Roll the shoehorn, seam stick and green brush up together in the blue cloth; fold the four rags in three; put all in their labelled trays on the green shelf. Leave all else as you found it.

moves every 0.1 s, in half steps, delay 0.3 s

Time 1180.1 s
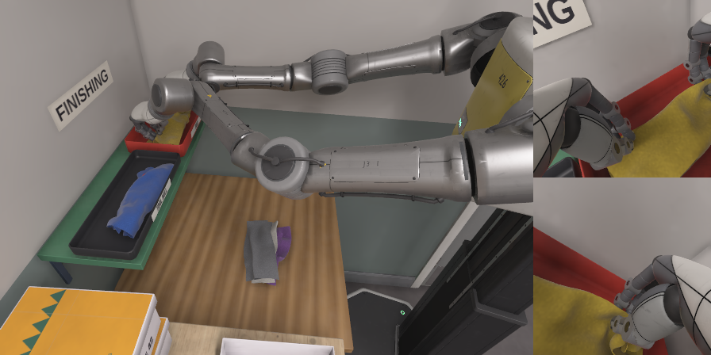C541 R430623482483598511407480530000t518547632i525560635m506560634r489556631e551579458 L426622442500594533595510470000t518452632i525443634m506441635r489446631e518585359

R507502498498498506500t501514494 L501504498t501486494
R508500499498498506500t501514494 L503500500499498502500t501486494
R510500497t501514494 L504500498t501486494
Rt501514494 Lt501486494
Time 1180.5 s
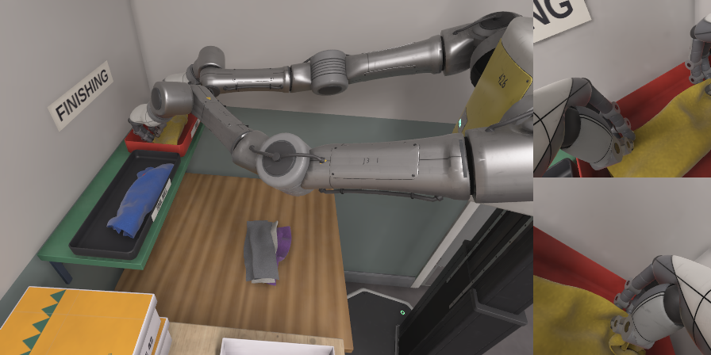C541 R428625482478597510407476528000t518547632i525560635m506560634r489556631e551579457 L424624442498595532595512471000t518452632i525443634m506441635r489446631e519584361

Rt501514494 Lt501486494
Rt501514494 Lt501486494
Rt501514494 Lt501486494
Rt501514494 Lt501486494
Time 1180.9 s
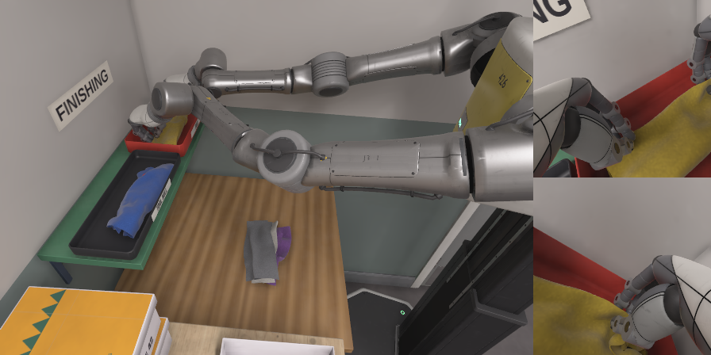C541 R428626482475597508407474527000t518547632i525560635m506560634r489556631e552581459 L424625443497595532595512472000t518452632i525443634m506441635r489446631e519584362

Rt501514494 Lt501486494
Rt501514494 Lt501486494
R511496496t501514494 L508496496t501486494
Rt501514494 L509496495t501486494
Rt501514494 Lt501486494
Rt501514494 Lt501486494
Rt501514494 Lt501486494
Rt501514494 Lt501486494
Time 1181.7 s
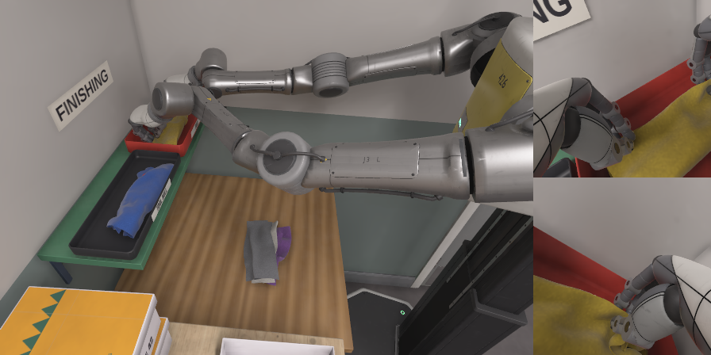C541 R428626482476597508407474527000t518547632i525560635m506560634r489556631e552581459 L424625442497595532595512472000t518452632i525443634m506441635r489446631e519584361

Rt501514494 Lt501486494
R507496498502500501500t500510496i498492497m500497499r500501500 L504498498t500489496i498507498m500504498r500499500
R505496497501500506500t499501499i499497499m501500500r500504500 L501498498t499498500i499502500m500501499r500496500
R504496498501500508500t498492502i499503501m501505501r500508500 L500496500t498509502i500494501m501495500r500491500
R503498500i500502501m500503501r500506500 L500496500t499507502i500498500m501499500r500495500
R503496500501500506500t498489502i500506501m500506501r500506500 L500496500500500503500t498509501i500495500m500496500r500495500
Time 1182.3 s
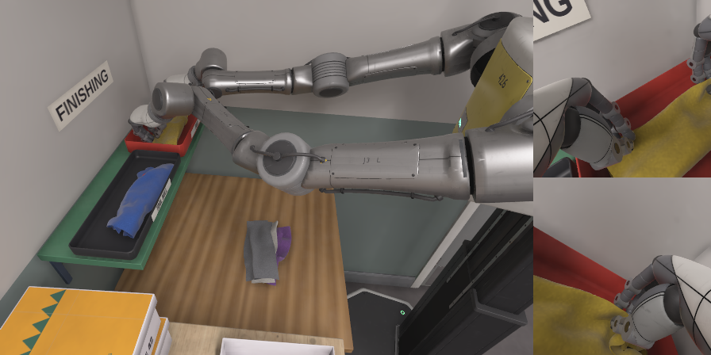C541 R428626482475596509407474527000t518547632i525560635m506560634r489556631e552581459 L424625442497595532595512472000t518452632i525443635m506441635r489445631e519584361

R504494498501500508500t499496501i500502500m500501500r500501500 L498496499t499503500i500499500m500499500r500499500
R504496498501500508500t499495500i500504500m500503500r500504500 L498496499t499505500i500495500m500496500r500496500
R503496500501500508500t500499500i500501500m500501500r500501500 L500496500t500501500i500498500m500499500r500498500
R501494498501500508500t499497500i500504500m500504500r500504500 L501494498500500503500t499504500i500496500m500496500r500495500
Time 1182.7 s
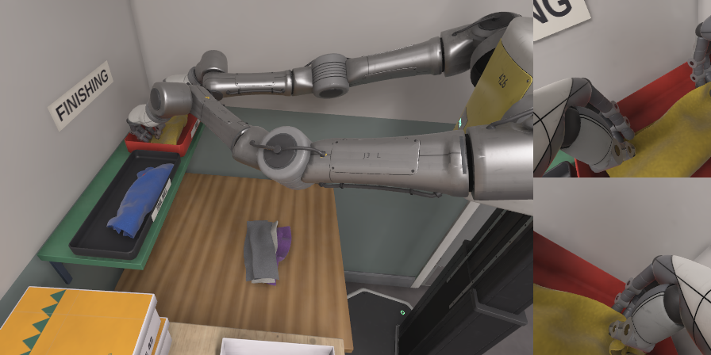C541 R426625482471595509409469527009t517538634i525563636m506564635r489564631e552582459 L423625443497595532595513472005t517460634i525439635m507438635r489438631e519582363

R501494498500500510500t500499500i500501500m500501500r500501500 L500492497502500507500t500501500i500499500m500499500r500499500
R498490499501498511500t499496500i500504500m500504500r500504500 L500490497501500508500t499504500i500496500m500496500r500496500
R498486499501500511500t500499500i500501500m500501500r500501500 L499488494501500508500t500501500i500499500m500499500r500499500
R501484498501500511500t499497500i500503500m500504500r500504500 L501484496501500508500t499504500i500496500m500496500r500496500
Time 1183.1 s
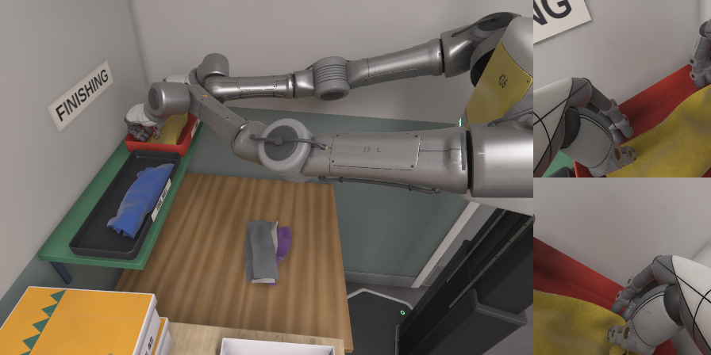C541 R425625483465593510411464527016t516534634i525567635m506567635r489567631e553584459 L421625443496595532595514472012t516463634i525435635m506435635r489434631e519580366

R505482497500500513500t500497500i500503500m500503500r500503500 L502482497501500508500t499504500i500496500m500496500r500496500
R507478498r500503500 L506478499501502508500
R507470498500502500500 L508472496
R508462496501504496500 L509466495502502504500
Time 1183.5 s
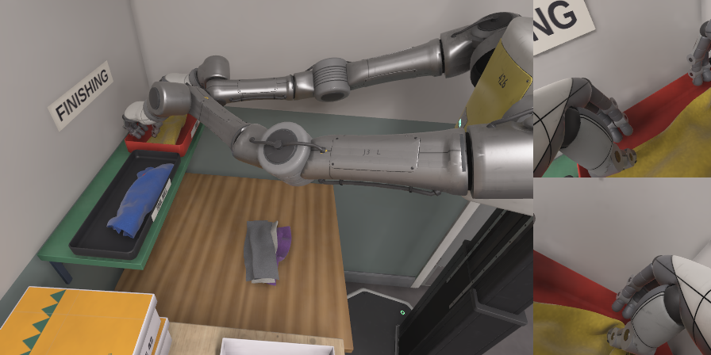C541 R423623483458590510414457527022t515532634i525570635m506570635r489570631e554585460 L419622443490594533594520472018t516466634i525432635m507432635r489431631e519581364

R509456495502504494500 L509462495502502504500
R509458495502504494500 L511466493502502504500e490494487
R509462495502504494500 L512468494502502504500
R514474496500504490500 L513476493502502501500
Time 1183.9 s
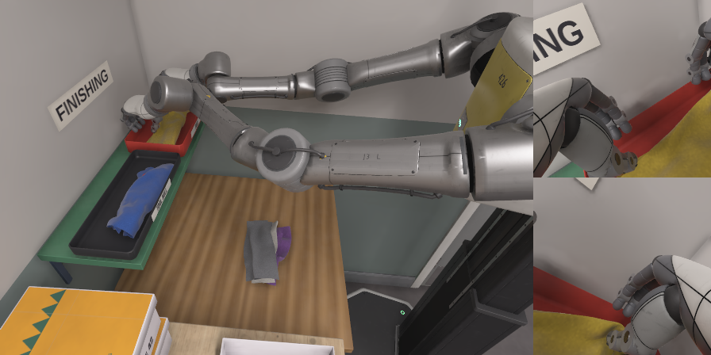C541 R423618483456589511415455527027t515529634i525572635m506572635r489573631e555586462 L419618444487593533593523471025t515470634i525429635m507429635r489428631e518583361

R515478497500504484500 L517480495501502496500
R519482495499504482500 L519484495502502491500
R526484493500504480500 L523484493502502491500
R532486492500502480500 L529486490502502491500
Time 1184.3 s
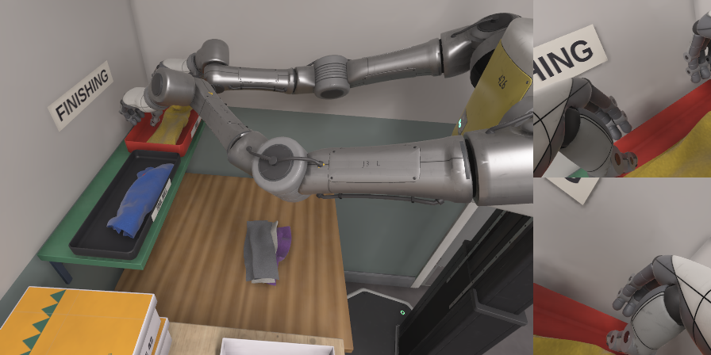C541 R424611483460591513414458530028t515529634i525572635m506572635r489573631e554584463 L420612443484593534592527470025t515470634i525429635m507428635r489428631e516584356

R535486492500502480500 L534490489502502491500
R539490493499502482500 L537492489502502491500
R541492494499502482500 L540492488501502493500
R529496495500502487500 L529496492499502494500
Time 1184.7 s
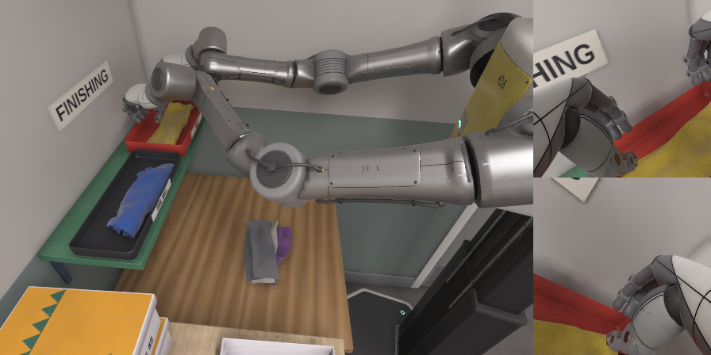C541 R429608482475596514410471532028t515529634i525572635m506572635r489573631e553581463 L425608441490593536593522470025t515470634i525429635m507428635r489428631e516585353

R515498497
hold
hold
L504498498
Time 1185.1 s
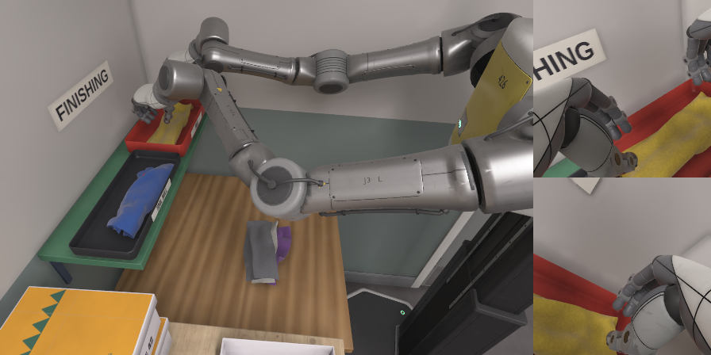C541 R435607481485598514408481533028t515529634i525572635m506572635r489573631e553581464 L431607440495593537593518469025t515470634i525429635m507428635r489428631e516589348

hold
R502496497
R501496498
R501498498
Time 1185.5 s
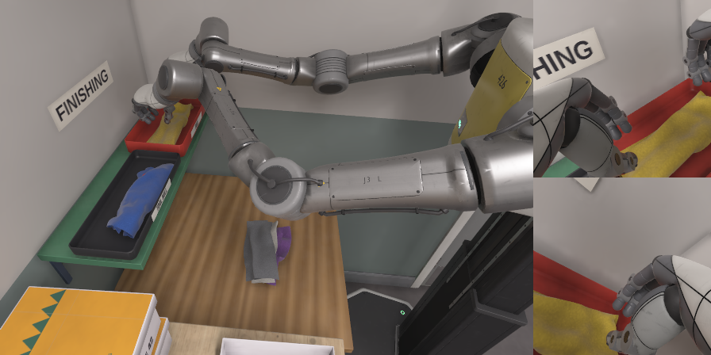C541 R436607481487598514408483534028t515529634i525572635m506572635r489573631e553581464 L432608440496593536593517468025t515470634i525429635m507428635r489428631e516588348

hold
hold
hold
R528492484502502501500t500499500i500501500m500501500e514518511 L528492484502502504500t500501500i500499500m500499500r500499500
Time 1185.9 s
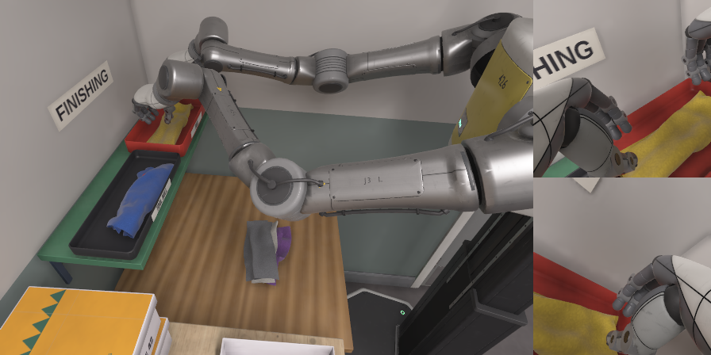C541 R436607481487598514407483534028t515529634i525572635m506572635r489573631e553580464 L432608439496593537593517468025t515470634i525429635m507428635r489428631e516589348

R553488468503504505500r500501500e531550525 L549488467502502507500t500502500i500498500m500498500
R567490461504504508500i500501500m500501500 L559488457503502510500r500499500
R565490460504504508500t500499500i500501500m500501500r500501500 L559488460503502510500t500502500r500499500
R559494460502504507500t500499500i500501500m500501500r500501500 L557494461501502508500i500499500m500499500r500499500
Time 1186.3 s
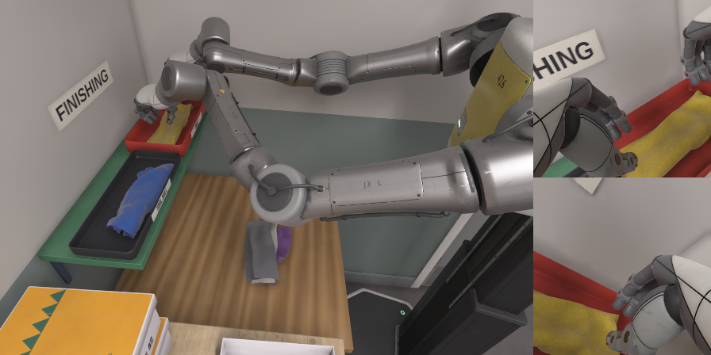C541 R437607480486598515408482534028t515529634i525573635m506573635r489573631e554582465 L433607439495593537593518468026t515470634i525428635m507428635r489427631e516590346

R555498462502506507500t500499500m500501500 L554498461502504507500t500502500i500499500m500498500r500498500
R553500462502506507500t500499500i500501500m500501500r500501500 L552500460502504507500i500499500m500499500e515530448
R551498461503504505500t500499500i500501500m500501500 L554498461501504508500i500498500m500499500r500498500
R551498461503504505500t500499500i500501500m500501500r500501500 L554498461501502508500t500501500m500499500
